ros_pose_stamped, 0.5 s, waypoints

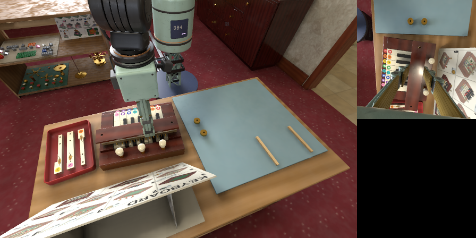R 903 -388 890, 0 1 -100, 99 -11 0, 51. Camera 1247 -414 1332, -58 23 -78, 33 94 2
pose: {position: {x: 0.9034, y: -0.3881, z: 0.8903}, orientation: {x: -0.743, y: -0.669, z: -0.003, w: 0.001}}
gripper: {position: 0.0507}

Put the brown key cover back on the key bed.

pose: {position: {x: 0.9034, y: -0.3865, z: 0.8861}, orientation: {x: -0.740, y: -0.672, z: 0.002, w: -0.001}}
gripper: {position: 0.0412}
